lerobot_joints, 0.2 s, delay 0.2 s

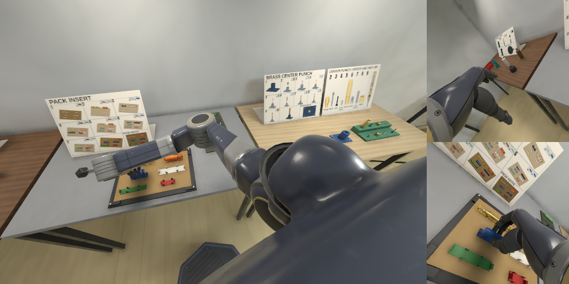R joints 3 75 -94 70 40 -86 100, 569 5 60, 0 0 -100, 89 -45 -1, 12, tips 15 33 124, 24 60 125, 6 60 125, -10 42 56, -22 42 51. L joints 20 35 14 118 -1 -94 -8, 484 427 254, 33 18 -93, -82 -43 -37, 96, tips 15 12 123, 21 -106 124, 4 -106 125, -13 -107 122, -28 -104 102. Torso joints 627. Base. Head -40 48. Camera 95 -49 627, 51 -43 -74, -64 -77 0
{"right_j1.pos": 2.6, "right_j2.pos": 74.8, "right_j3.pos": -93.9, "right_j4.pos": 69.8, "right_j5.pos": 40.2, "right_j6.pos": -86.1, "right_j7.pos": 99.8, "right_grip.pos": 12, "right_thumb_x.pos": 14.9, "right_thumb_y.pos": 33.3, "right_thumb_z.pos": 123.9, "right_index_x.pos": 23.6, "right_index_y.pos": 60.1, "right_index_z.pos": 125.2, "right_middle_x.pos": 5.6, "right_middle_y.pos": 60.4, "right_middle_z.pos": 124.7, "right_ring_x.pos": -10.0, "right_ring_y.pos": 41.9, "right_ring_z.pos": 56.0, "right_little_x.pos": -21.9, "right_little_y.pos": 42.0, "right_little_z.pos": 50.9, "left_j1.pos": 20.0, "left_j2.pos": 35.4, "left_j3.pos": 13.5, "left_j4.pos": 118.2, "left_j5.pos": -1.4, "left_j6.pos": -93.9, "left_j7.pos": -8.5, "left_grip.pos": 100, "left_thumb_x.pos": 15.0, "left_thumb_y.pos": 12.0, "left_thumb_z.pos": 123.1, "left_index_x.pos": 21.1, "left_index_y.pos": -105.7, "left_index_z.pos": 124.2, "left_middle_x.pos": 4.0, "left_middle_y.pos": -106.2, "left_middle_z.pos": 125.3, "left_ring_x.pos": -12.6, "left_ring_y.pos": -106.9, "left_ring_z.pos": 121.5, "left_little_x.pos": -28.2, "left_little_y.pos": -104.4, "left_little_z.pos": 102.2, "t1.pos": 627.0, "forward.pos": 0.0, "left.pos": 0.0, "turn_left.pos": 0.0, "pan.pos": -40.0, "tilt.pos": 47.9}

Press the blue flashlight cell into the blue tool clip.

{"right_j1.pos": 3.0, "right_j2.pos": 74.7, "right_j3.pos": -93.9, "right_j4.pos": 70.0, "right_j5.pos": 40.1, "right_j6.pos": -86.0, "right_j7.pos": 99.7, "right_grip.pos": 0, "right_thumb_x.pos": 18.1, "right_thumb_y.pos": 56.5, "right_thumb_z.pos": 114.6, "right_index_x.pos": 21.5, "right_index_y.pos": 47.6, "right_index_z.pos": 120.2, "right_middle_x.pos": 5.2, "right_middle_y.pos": 49.5, "right_middle_z.pos": 119.9, "right_ring_x.pos": -10.1, "right_ring_y.pos": 42.1, "right_ring_z.pos": 55.9, "right_little_x.pos": -21.4, "right_little_y.pos": 41.6, "right_little_z.pos": 51.1, "left_j1.pos": 20.0, "left_j2.pos": 35.4, "left_j3.pos": 13.5, "left_j4.pos": 118.2, "left_j5.pos": -1.4, "left_j6.pos": -93.9, "left_j7.pos": -8.5, "left_grip.pos": 100, "left_thumb_x.pos": 15.0, "left_thumb_y.pos": 12.0, "left_thumb_z.pos": 123.1, "left_index_x.pos": 21.1, "left_index_y.pos": -105.7, "left_index_z.pos": 124.2, "left_middle_x.pos": 4.0, "left_middle_y.pos": -106.2, "left_middle_z.pos": 125.3, "left_ring_x.pos": -12.6, "left_ring_y.pos": -106.9, "left_ring_z.pos": 121.5, "left_little_x.pos": -28.2, "left_little_y.pos": -104.4, "left_little_z.pos": 102.2, "t1.pos": 627.0, "forward.pos": 0.1, "left.pos": 0.2, "turn_left.pos": 0.0, "pan.pos": -39.9, "tilt.pos": 47.9}
